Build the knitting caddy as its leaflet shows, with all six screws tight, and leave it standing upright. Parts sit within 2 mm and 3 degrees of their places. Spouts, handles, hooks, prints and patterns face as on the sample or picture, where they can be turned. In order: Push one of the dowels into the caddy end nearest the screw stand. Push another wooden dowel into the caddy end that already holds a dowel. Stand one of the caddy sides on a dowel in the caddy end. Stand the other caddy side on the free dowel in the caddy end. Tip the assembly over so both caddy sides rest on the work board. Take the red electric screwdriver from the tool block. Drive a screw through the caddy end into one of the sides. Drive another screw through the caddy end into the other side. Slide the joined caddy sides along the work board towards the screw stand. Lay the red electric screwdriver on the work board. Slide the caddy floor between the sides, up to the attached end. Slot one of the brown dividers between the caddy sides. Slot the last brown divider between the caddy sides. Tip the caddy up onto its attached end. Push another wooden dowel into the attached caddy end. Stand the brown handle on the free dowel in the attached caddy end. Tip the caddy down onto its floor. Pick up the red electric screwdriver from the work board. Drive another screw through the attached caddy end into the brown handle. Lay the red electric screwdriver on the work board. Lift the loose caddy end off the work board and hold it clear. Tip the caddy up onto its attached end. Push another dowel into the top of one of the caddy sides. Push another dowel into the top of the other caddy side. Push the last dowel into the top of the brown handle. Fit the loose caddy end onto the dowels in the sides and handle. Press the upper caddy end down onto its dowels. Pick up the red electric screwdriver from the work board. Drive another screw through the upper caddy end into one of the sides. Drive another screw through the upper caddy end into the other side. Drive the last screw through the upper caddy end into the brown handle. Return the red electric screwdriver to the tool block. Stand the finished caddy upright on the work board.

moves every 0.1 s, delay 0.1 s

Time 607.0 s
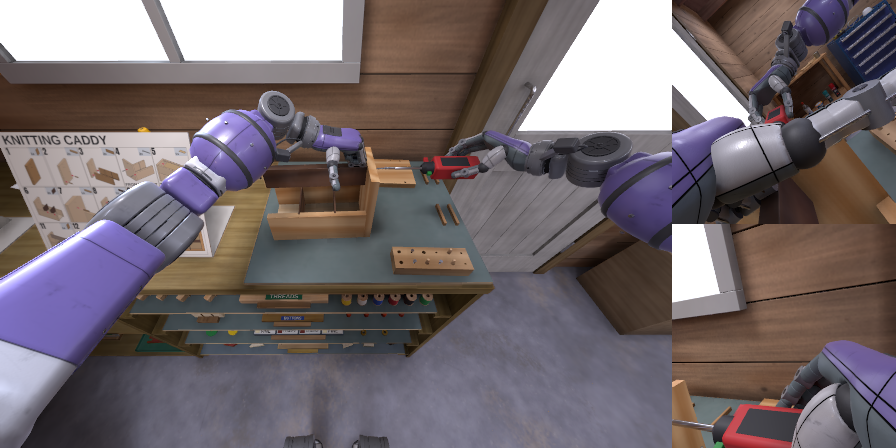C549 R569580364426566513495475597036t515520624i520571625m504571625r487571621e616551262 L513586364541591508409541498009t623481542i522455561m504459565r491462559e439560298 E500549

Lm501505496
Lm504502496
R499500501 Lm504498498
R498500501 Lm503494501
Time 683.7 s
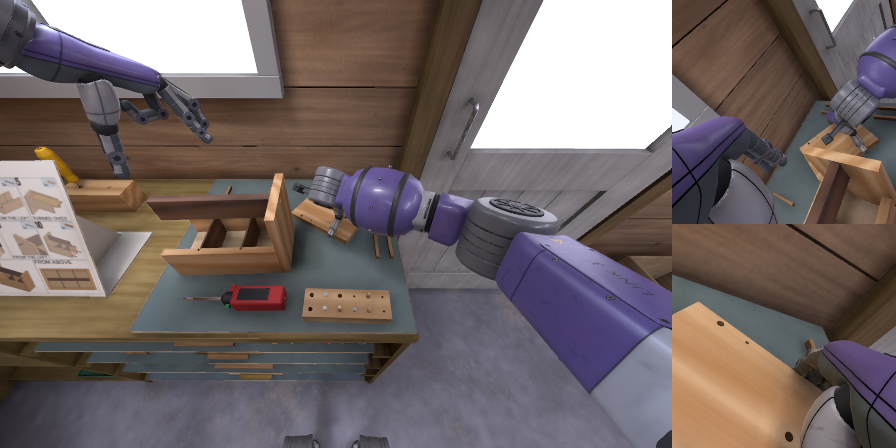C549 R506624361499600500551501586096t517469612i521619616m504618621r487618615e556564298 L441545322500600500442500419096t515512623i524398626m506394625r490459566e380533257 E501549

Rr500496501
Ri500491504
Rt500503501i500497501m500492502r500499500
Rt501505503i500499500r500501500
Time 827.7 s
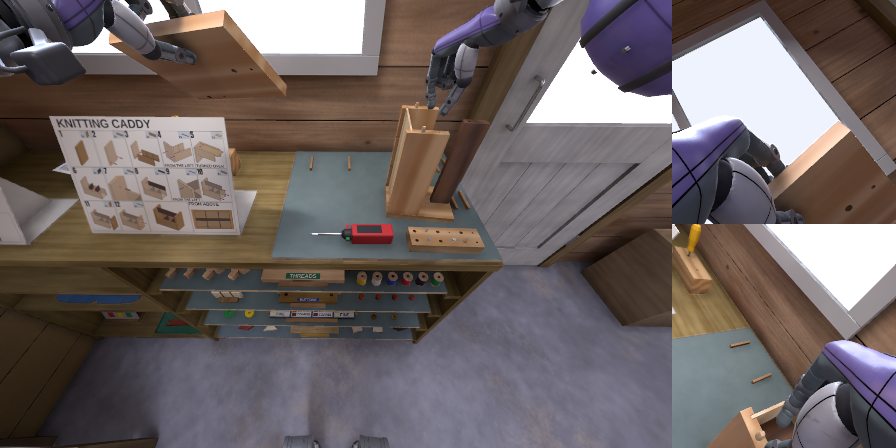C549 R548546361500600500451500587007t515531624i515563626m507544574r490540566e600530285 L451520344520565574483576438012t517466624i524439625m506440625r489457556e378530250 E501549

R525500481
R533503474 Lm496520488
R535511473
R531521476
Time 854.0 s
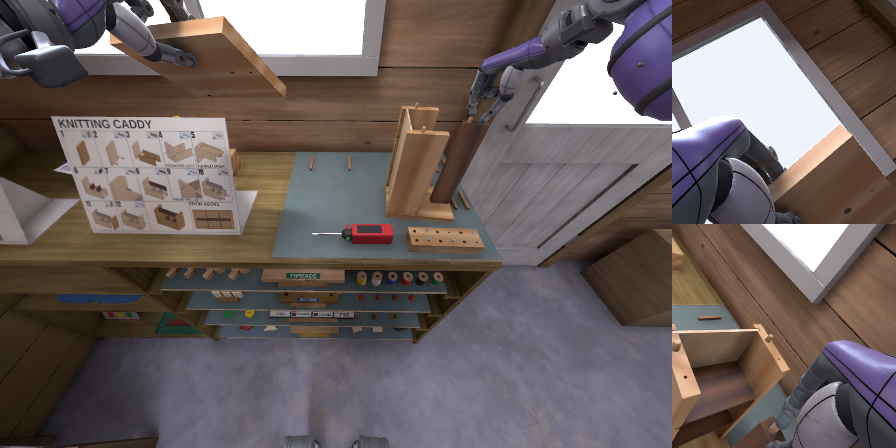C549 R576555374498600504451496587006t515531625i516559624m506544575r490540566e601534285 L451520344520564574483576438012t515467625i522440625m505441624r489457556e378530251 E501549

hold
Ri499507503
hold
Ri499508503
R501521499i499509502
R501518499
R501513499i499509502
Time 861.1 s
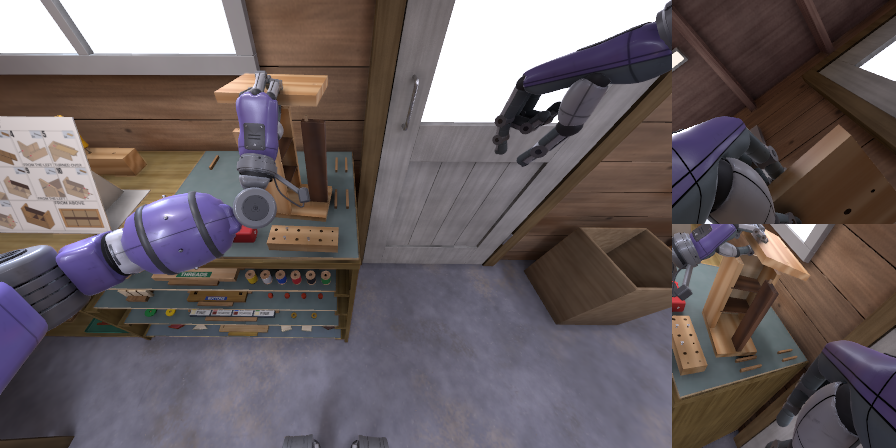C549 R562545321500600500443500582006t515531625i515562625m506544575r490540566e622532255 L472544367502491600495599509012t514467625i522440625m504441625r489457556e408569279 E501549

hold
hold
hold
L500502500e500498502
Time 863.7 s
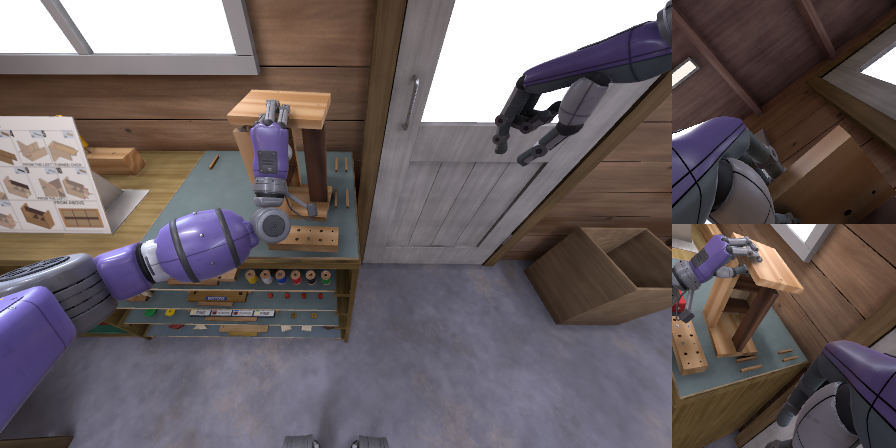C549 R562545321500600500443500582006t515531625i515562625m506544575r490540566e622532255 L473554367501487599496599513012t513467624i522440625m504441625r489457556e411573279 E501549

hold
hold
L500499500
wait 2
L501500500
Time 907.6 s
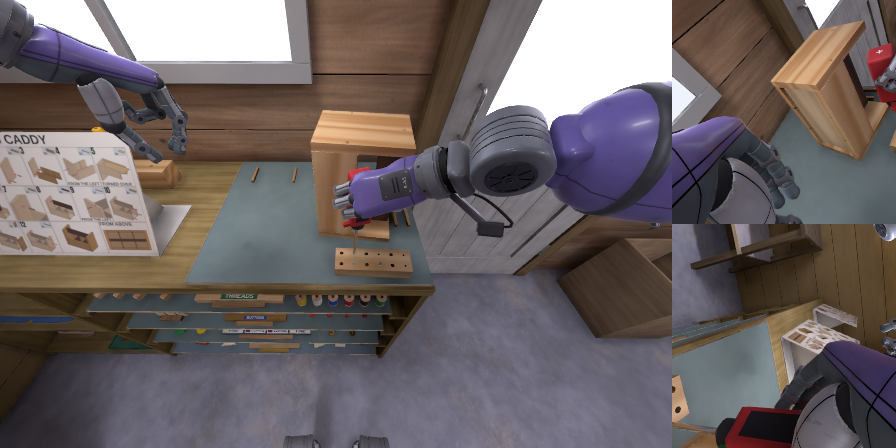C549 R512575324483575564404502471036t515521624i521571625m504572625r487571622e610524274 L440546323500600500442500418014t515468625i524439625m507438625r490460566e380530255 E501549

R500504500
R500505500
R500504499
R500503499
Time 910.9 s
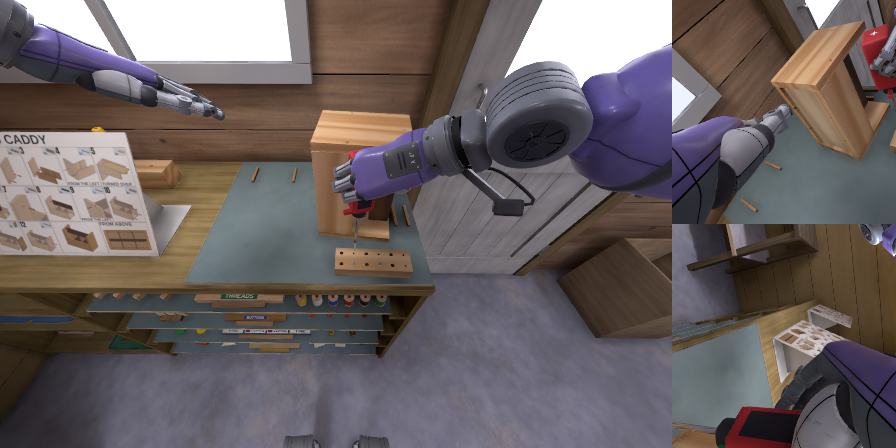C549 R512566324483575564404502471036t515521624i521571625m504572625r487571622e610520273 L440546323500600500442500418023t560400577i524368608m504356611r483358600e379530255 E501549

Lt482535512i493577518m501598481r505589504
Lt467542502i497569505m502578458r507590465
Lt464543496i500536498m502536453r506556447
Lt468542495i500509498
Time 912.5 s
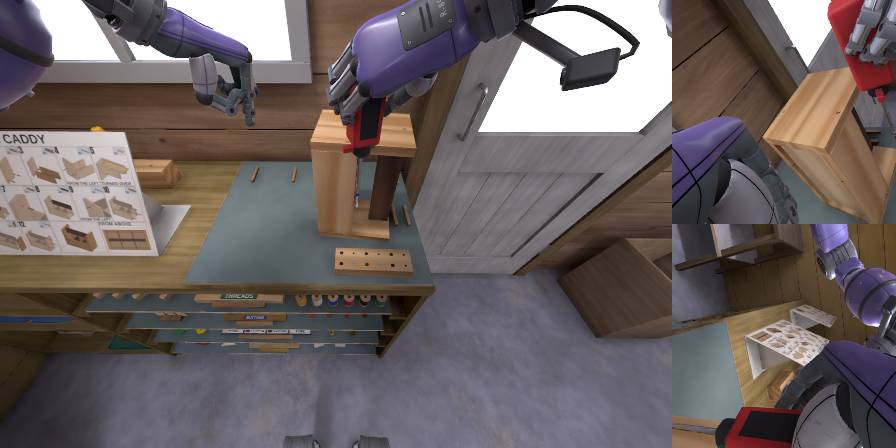C549 R510530329483575564404503471036t515521624i521571625m505572625r487571622e605506274 L469543345509599506429511431000t523456580i517450625m506457575r490459566e397531282 E501549

R498449507e486481504 L541497531504507497500
R498449507e485481504 L541497531504507496500i499501500
R497451508e482480505 L541497531504507496500
R496455511e480481506 L540497531504507496500
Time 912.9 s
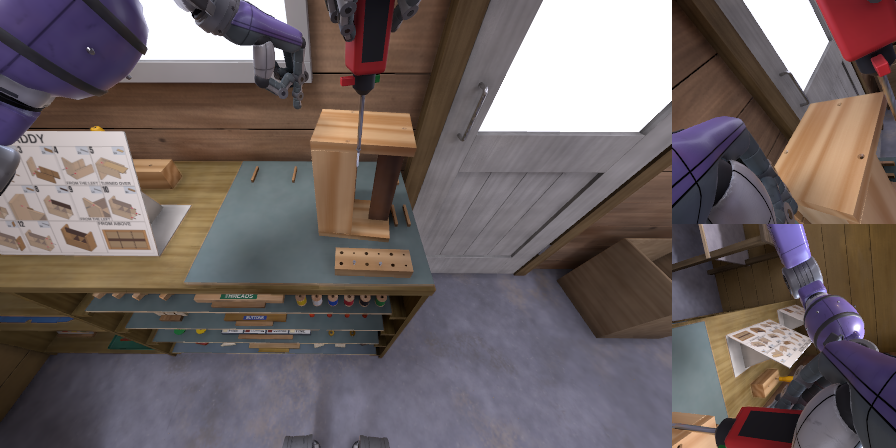C549 R509508332483575564404503471036t515521624i521571625m505572625r487571622e598497276 L487542358515598509422517440000t522456580i517452624m506457575r490459566e413531294 E501549

R495465517501500500500e479485509 L540498531504507496500
R493480522e480491511 L538500530504507497500t499500500i500499500
R493495522 L533505526504506497500
R495507517 L525514520503505498500
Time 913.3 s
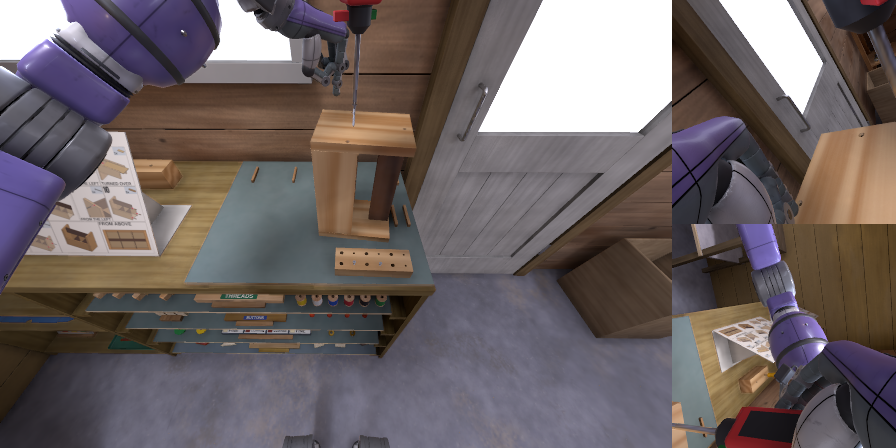C549 R507499340483575564404503471036t515521624i521571625m505572625r487571622e590493280 L503542371521597512417524449000t521456580i518454624m506457575r490459566e430530302 E501549

R497512511 L516518513502503498500
R499511504 L508517505i500498501
R500507500 L502511501
R500503499501500500500 L499506500
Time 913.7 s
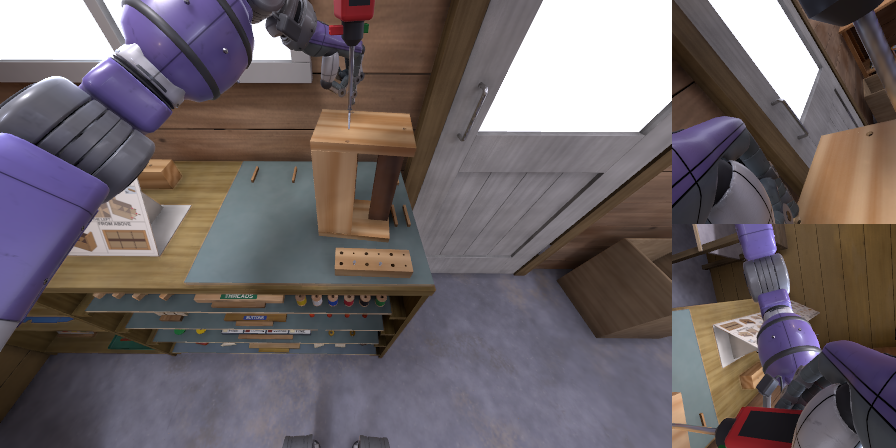C549 R506503343483575564404503471036t515521624i521571625m505572625r487571622e590495282 L508549375523597513416526452000t521456580i518453624m506457575r490459566e435534303 E501549

R500500499
hold
R500499500
hold
hold
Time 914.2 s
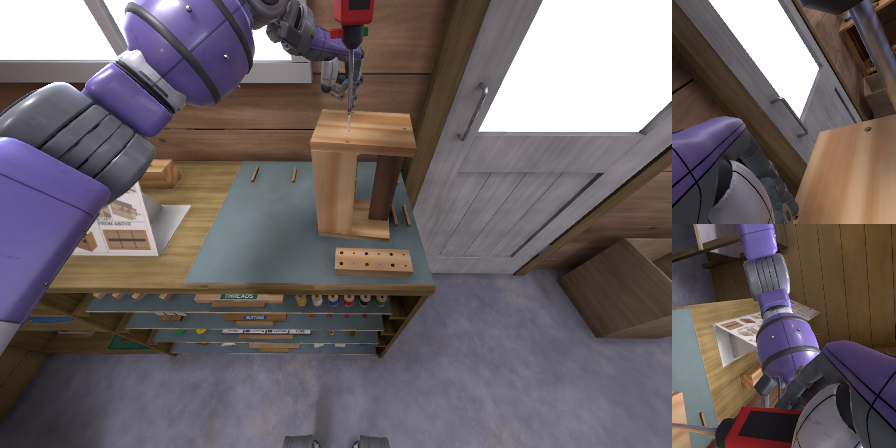C549 R506503343483574565404503471036t515521624i521571625m505572625r487571622e590495282 L507549375523597513416526452000t521456580i518453624m506457575r490459566e435534303 E501549

L500499499
hold
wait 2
R500502499 L500502500
R500505499499501500500 L500504500
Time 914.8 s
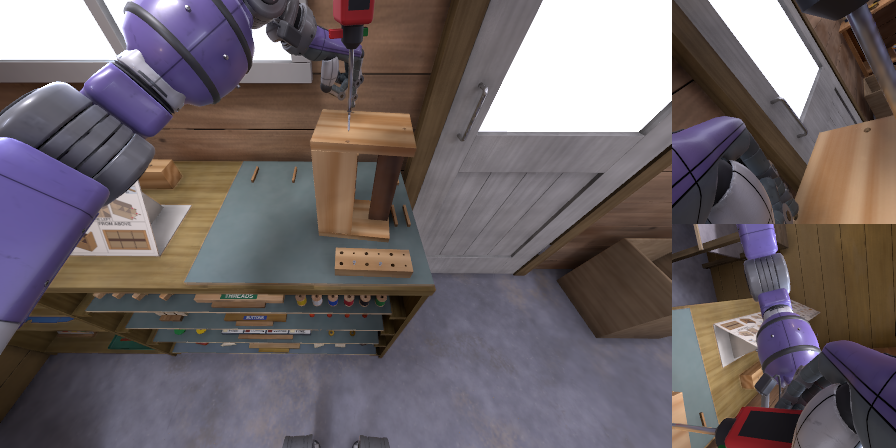C549 R506503343483574565404503471036t515521624i521571625m505572625r487571622e590496282 L507549375523597513416526452000t521456580i518453624m506457575r490459566e435535303 E501549

R501507500 L501507500
R501507500 L501509500
R500504500499500501500 L500510500
R500501499 L500509500
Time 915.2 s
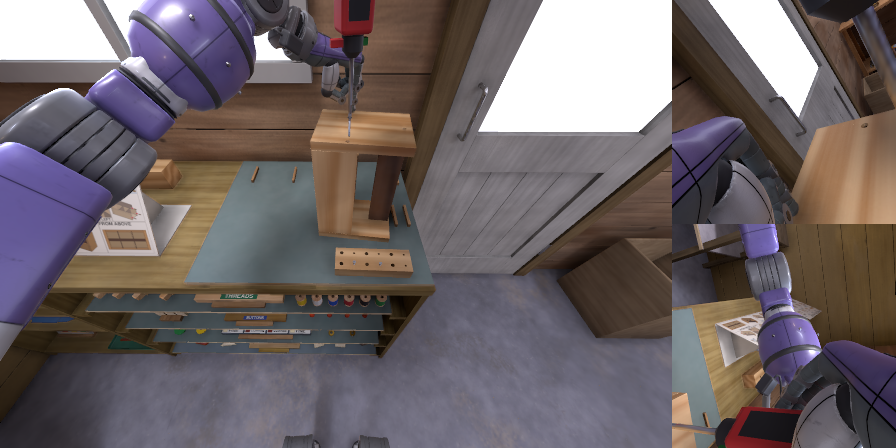C549 R506507343483575564404503472036t515521624i521571625m505572625r487571622e591497282 L508552375523597513416526452000t521456580i518453624m506457575r490459566e434537303 E501549

R500499499500500500500 L500509500e497501499
L500512500i499499500
L500514500
L500515501
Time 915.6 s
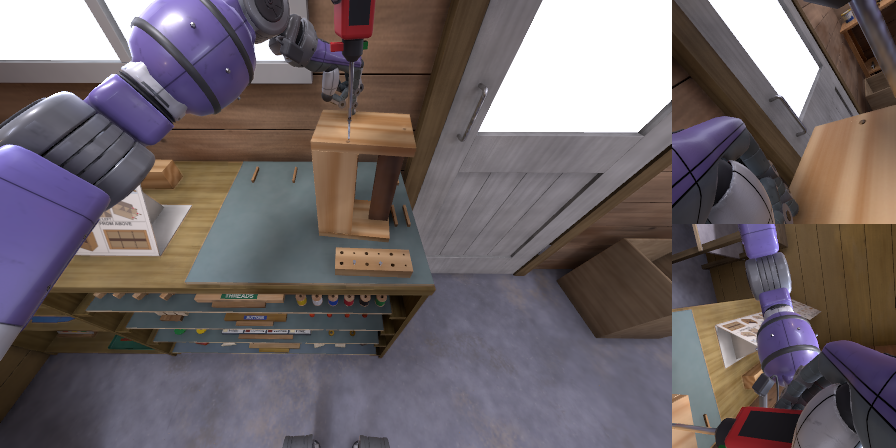C549 R506507343483575564404502472036t515521624i521571625m505572625r487571622e591497282 L508553375524596514417528452000t521456580i517453624m506457575r490459566e433537303 E501549

Li500499500
hold
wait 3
R500499503
hold
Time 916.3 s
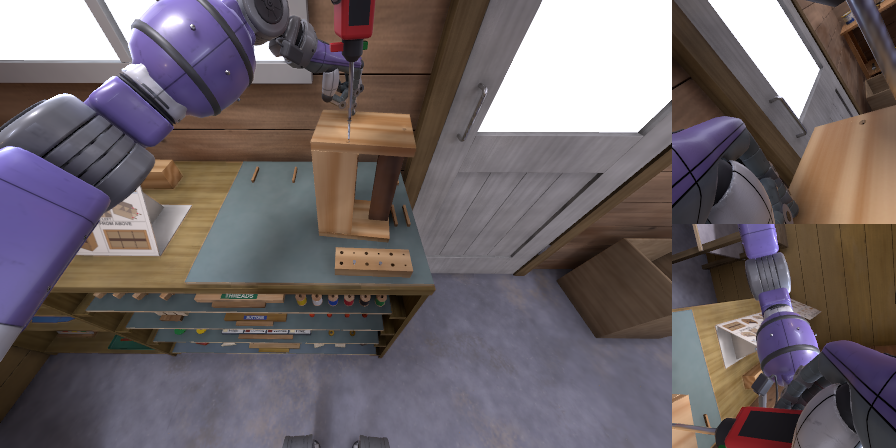C549 R506507343483575564404502472036t515521624i521571625m505572625r487571622e591497282 L508553375524596514417528452000t521456580i518454624m506457575r490459566e433537303 E501549

hold
hold
R500501502
R499502503
hold
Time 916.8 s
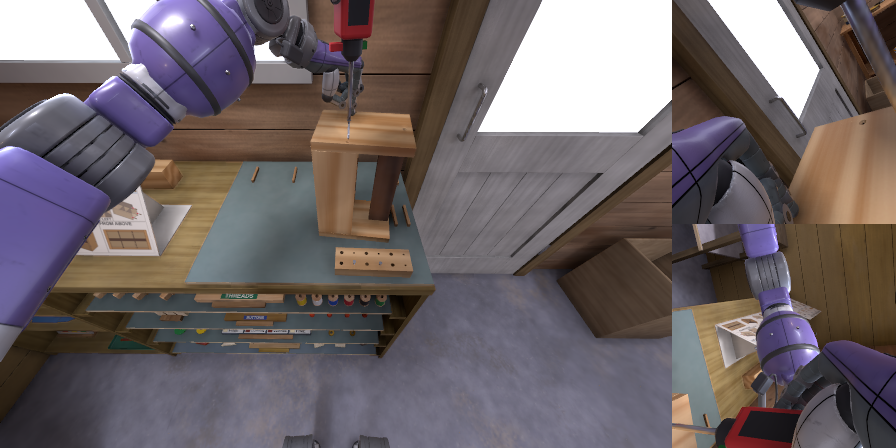C549 R506507344483575564404502472036t515521624i521571625m505572625r487571622e591497283 L508553375524596514417528452000t521456580i518454624m506457575r490459566e433537303 E501549

hold
Li499497501
R501500501
hold
R501501501 Li499495501
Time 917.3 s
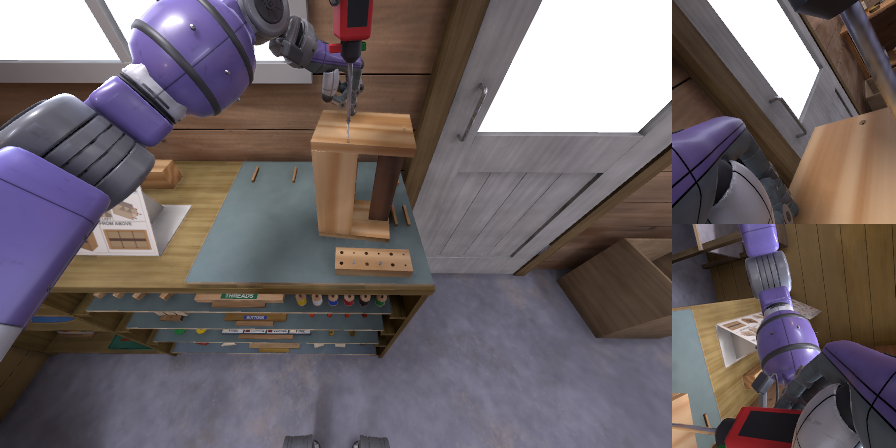C549 R506507344483575564404502472036t515521624i521571625m505572625r487571622e591497283 L508553375524596514417528452000t521456580i517454624m506457575r490459566e433537303 E501549

R500503502
R500504502 Li499495501
R500503502 Li499494501
R501503501e502498497
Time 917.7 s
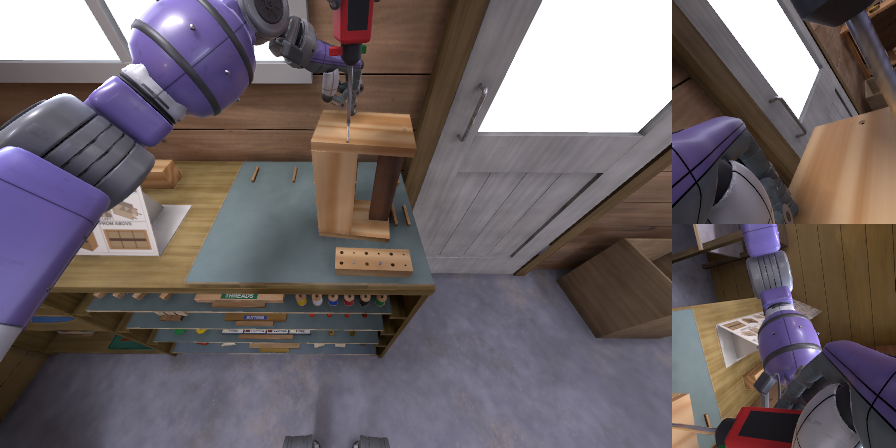C549 R506508344483575564404502472036t515521624i521571625m505572625r487571622e591498283 L508553375524596514417528452000t521456580i517454624m506457575r490459566e433537303 E501549

hold
R500501502t502538486m500489497 Li498493502
hold
Li498492502
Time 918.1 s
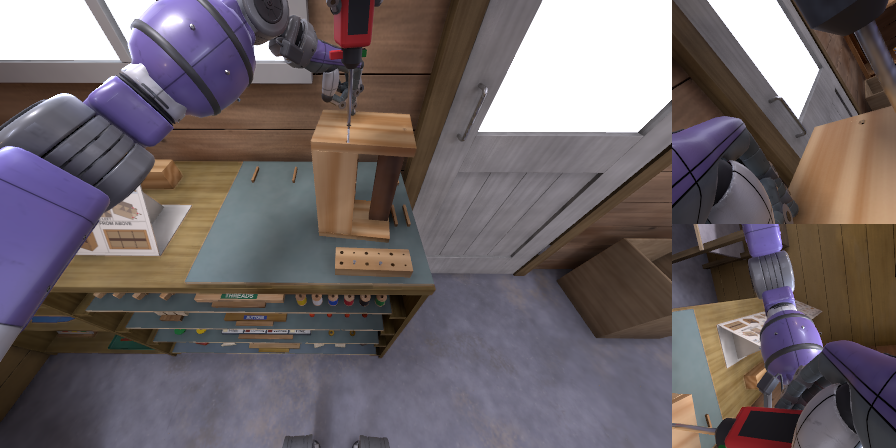C549 R506509344483575564404502472036t515521624i521571625m505572625r487571622e591497282 L508553375524596514417528452000t521456580i517453624m506457575r490459566e433537303 E501549

Li498491502
Li498491502
hold
R501501502
Li498491502
Li498490502
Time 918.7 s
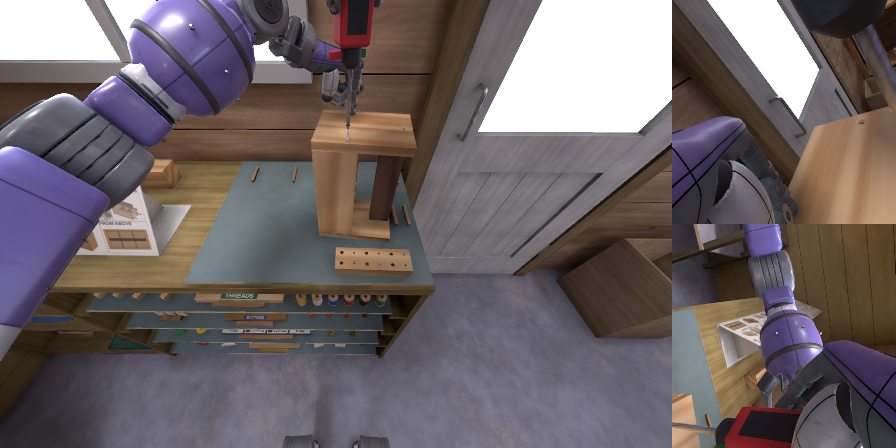C549 R506509344483575564404502472036t516521624i521571625m505572625r487571622e592497282 L508553375524596514417528452000t521456580i517452624m506457575r490459566e433537303 E501549

hold
Li498489502
Li498489502
Li498489502
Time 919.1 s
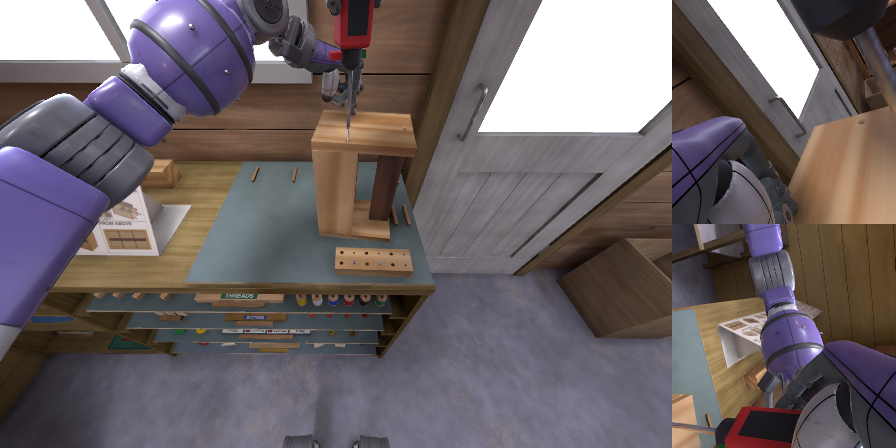C549 R506509344483575564404502472036t516521624i521571625m505572625r487571622e592497282 L508553375524596514417528452000t521456580i517451625m506457575r490459566e433537303 E501549

R501502502 Li498489502
R501504502 Li498489502
R501505502 Li498489502
R501506502 Li498489502
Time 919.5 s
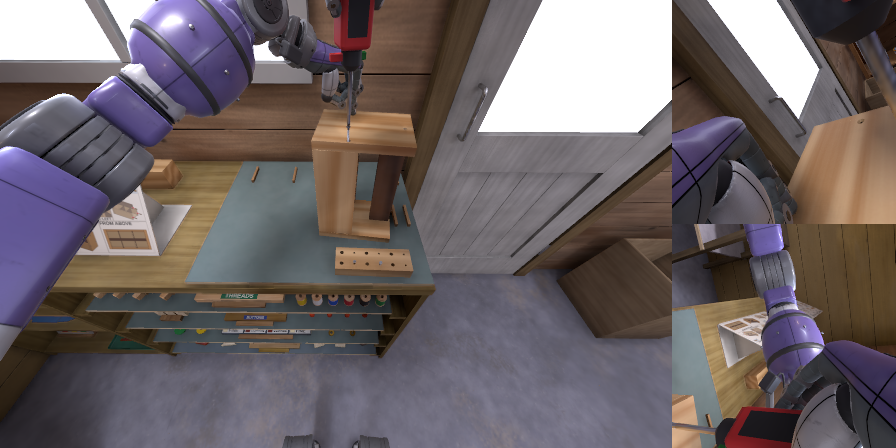C549 R506510344483575564404502472036t516521624i521571625m505572625r487571622e592498282 L508553375524596514417528452000t521456580i517450625m506457575r490459566e433537303 E501549

R501507502 Li498489502
R501506502 Li498489502
R501504503
R500503503
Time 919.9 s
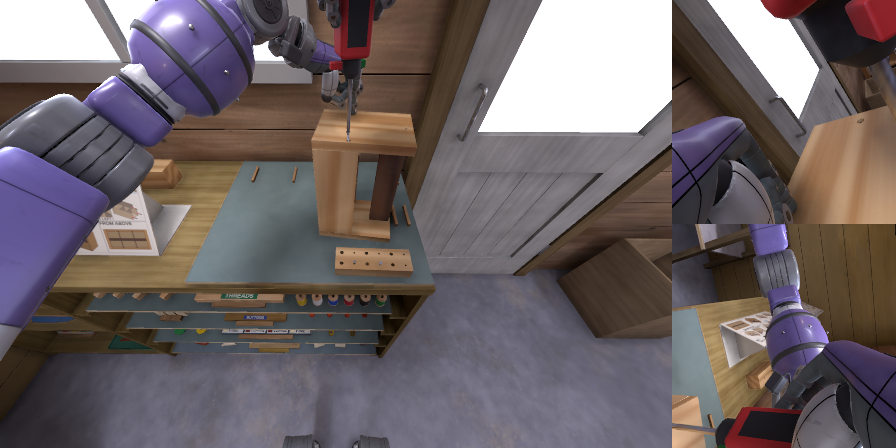C549 R506512343483575564404502472036t516521624i521571625m505572625r487571622e593499282 L508553375524596514417528452000t521456580i517450625m506457575r490459566e433537303 E501549

hold
hold
hold
R501501502
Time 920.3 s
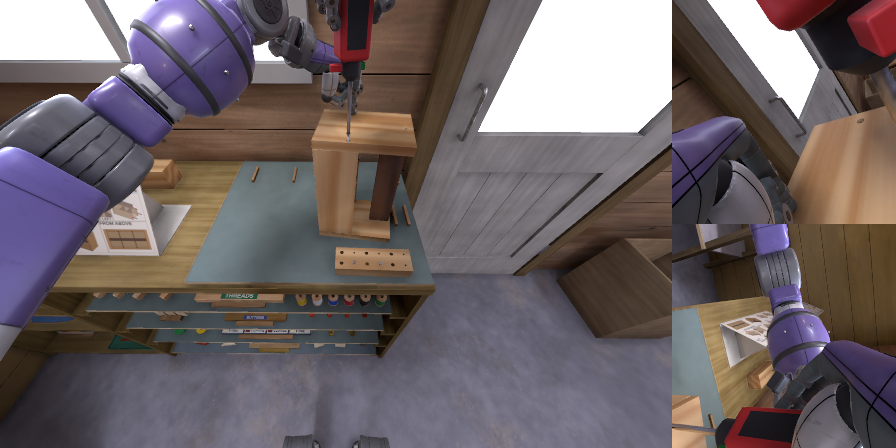C549 R506513344483575564404502472036t516521624i521571625m505572625r487571622e593499283 L508553375524596514417528452000t521456580i517449625m506457575r490459566e433537303 E501549

R501502502
R502503502
R502504503
R501504503
R501505503
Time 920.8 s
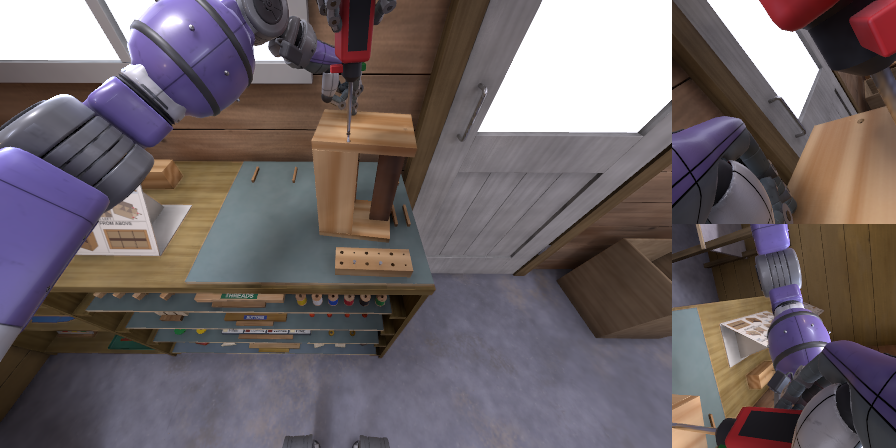C549 R506513344483575564404502472036t515521624i521571625m505572625r487571622e593500283 L508553375524596514417528452000t521456580i517449625m506457575r490459566e433537303 E501549

R501506503
Li498491501
R501506504
R501506504
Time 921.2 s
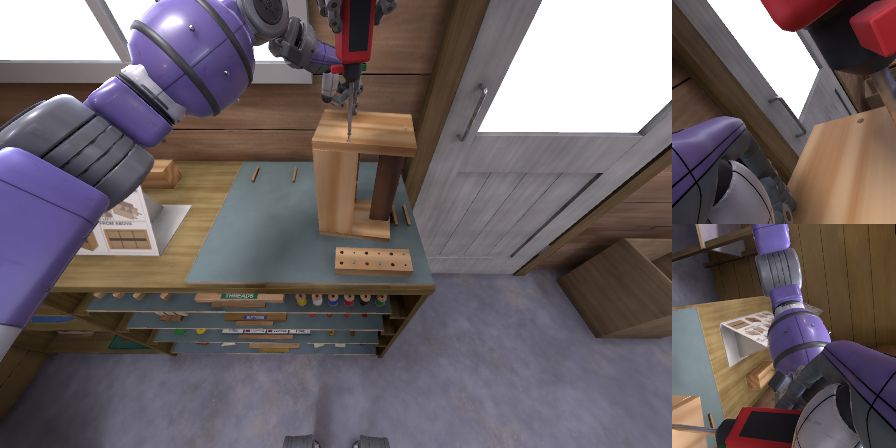C549 R506513344483574564404502472036t514521624i521571625m504572625r487572622e593500283 L508553375524596514417528452000t521456580i516448626m506457575r490459566e433537303 E501549

hold
R501506503 Li499493501
hold
Li499494501
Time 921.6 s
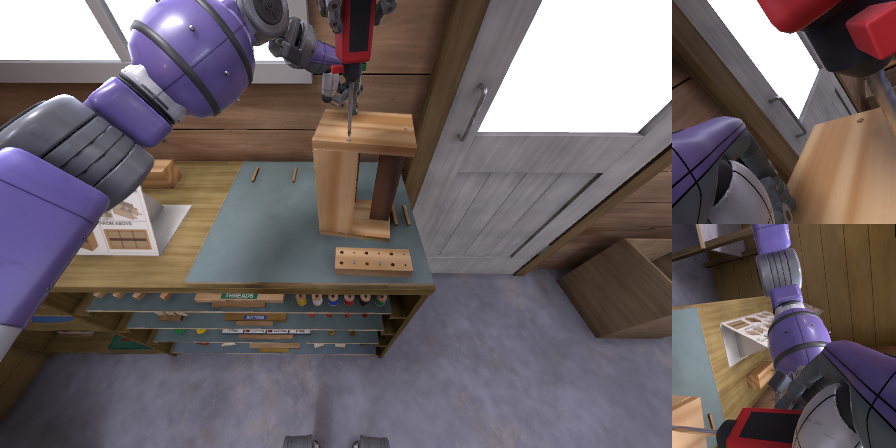C549 R507513344483574565404502472036t514521624i521571625m504572625r487572622e594500282 L508553375524596514417528452000t521456580i516447626m506457575r490459566e433537303 E501549

Li499495501
R500506503
Li499496500
Li499497500
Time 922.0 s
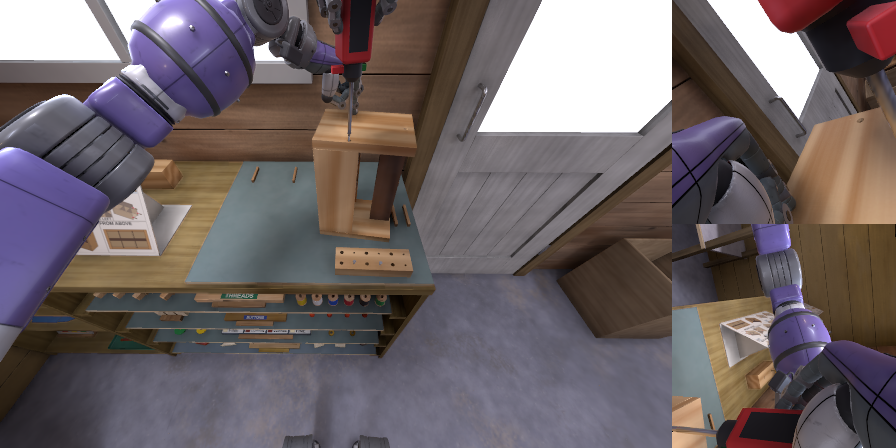C549 R506513344482574565404502472036t514521624i521571625m504572625r487572622e594500282 L508553375524596514417528452000t521456580i516447626m506457575r490459566e433537303 E501549

R501506504
Li499498500
hold
Li499499500
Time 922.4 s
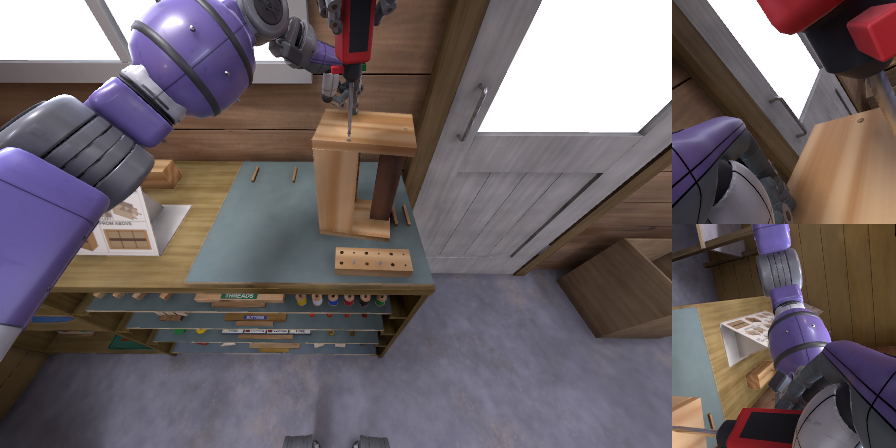C549 R507514344482574565404502472036t514521624i521571625m504572625r487572622e594500282 L508553375525596514417528452000t521456580i516447626m506457575r490459566e433537303 E501549

Rt505538486
Li500499500
hold
Li500500499
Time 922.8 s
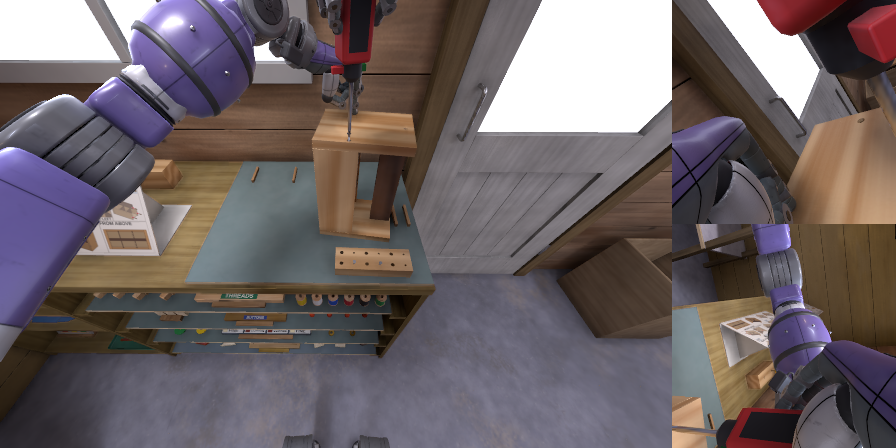C549 R507514344482574565404502472036t514521624i521571625m504572625r487572622e594500282 L508553375525596514417528452000t521456580i516447626m506457575r490459566e433537303 E501549

hold
Li500500499
hold
Li500501499
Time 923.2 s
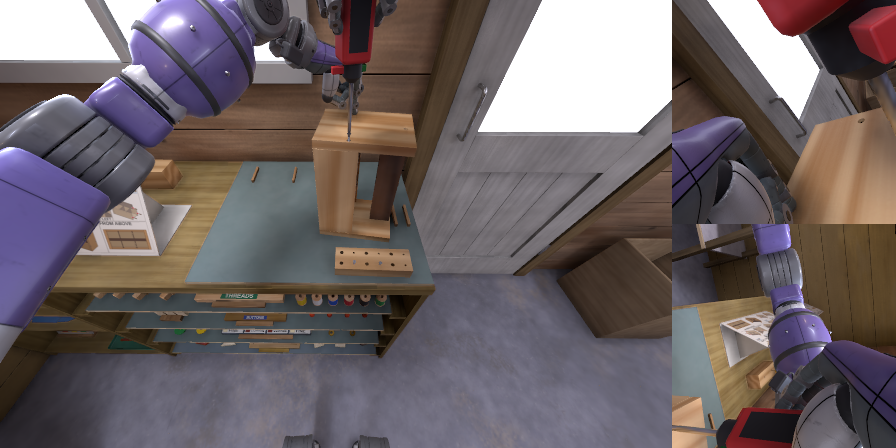C549 R507514344482574565404502472036t514521624i521571625m504572625r487572622e594500282 L508553375525596514417528452000t521456580i517448626m506457575r490459566e433537303 E501549

hold
Li500501499
Li500501499
Li500501499
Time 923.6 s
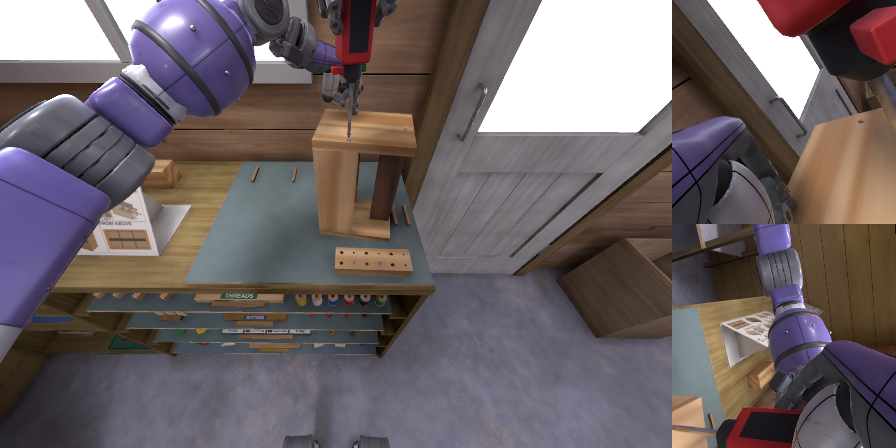C549 R507514344482574564404502472036t515521624i521571625m504572625r487572622e593500282 L508553375525596514417528452000t521456580i517449625m506457575r490459566e433537303 E501549

Li500501499
Li500501499
Li500501499
Li500501499
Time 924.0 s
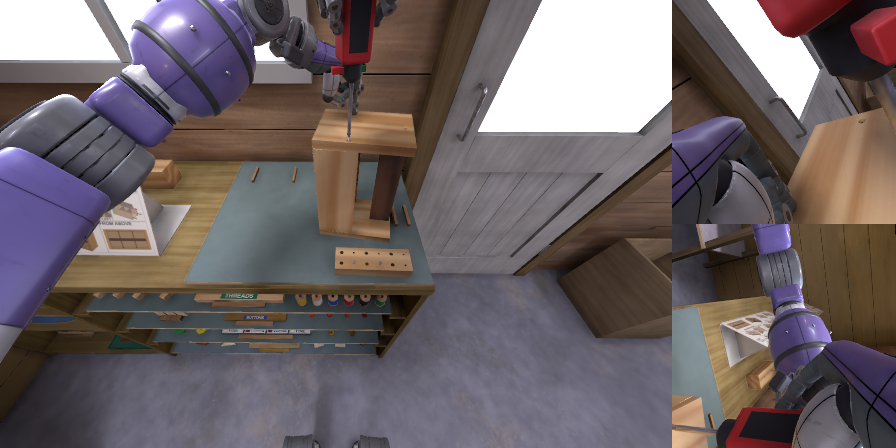C549 R507514344482574564404502472036t515521624i521571625m504572625r487572622e593500282 L508553375525596514417528452000t521456580i517449625m506457575r490459566e433537303 E501549

Li500501499
Li500501499
Li500501499
Li500501499
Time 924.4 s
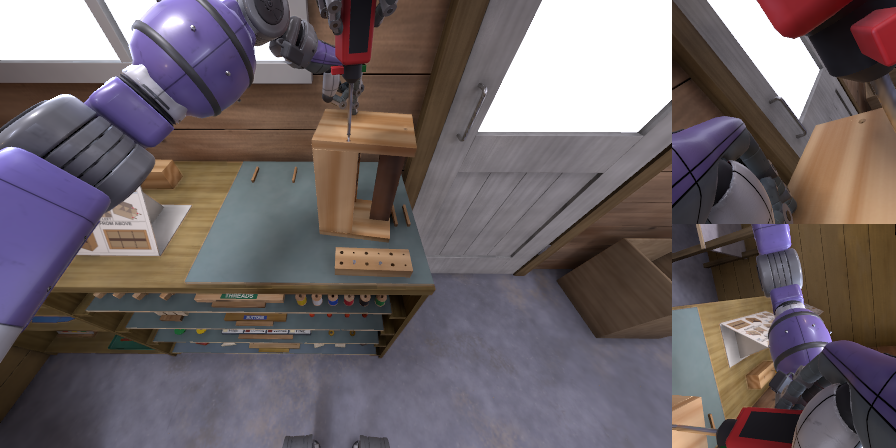C549 R507514344482574564404502472036t515521624i521571625m504572625r487572622e593500282 L508553375525596514417528452000t521456580i517449625m506457575r490459566e433537303 E501549

hold
hold
hold
hold
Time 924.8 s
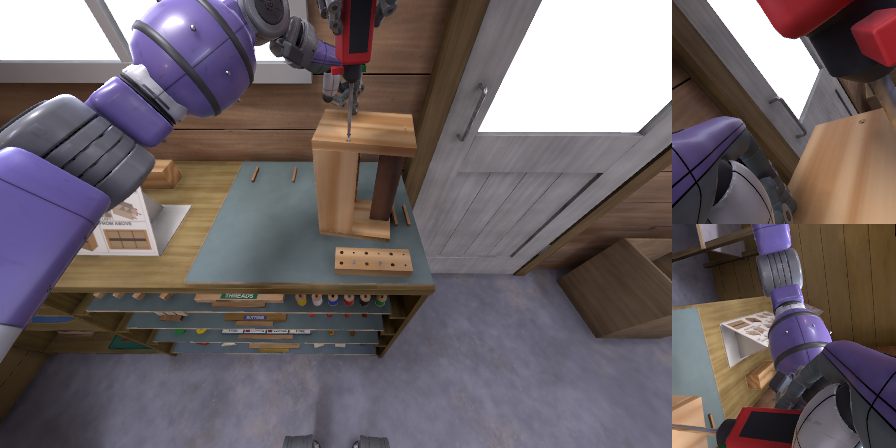C549 R507514344482574564404502472036t515521624i521571625m504572625r487572622e593500282 L508553375525596514417528452000t521456580i517449625m506457575r490459566e433537303 E501549

hold
hold
Li500500499
hold
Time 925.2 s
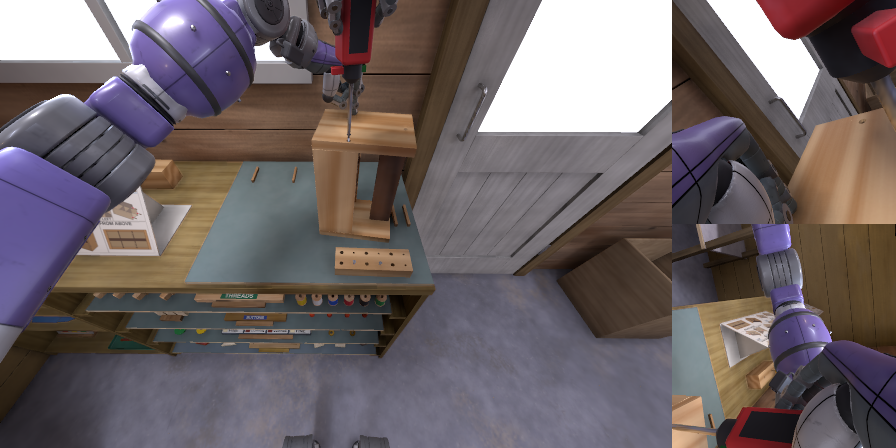C549 R507514344482574564404502472036t515521624i521571625m504572625r487572622e593500282 L508553375525596514417528452000t521456580i517450625m506457575r490459566e433537303 E501549

Rt505538486i500479494m500488496
hold
hold
hold
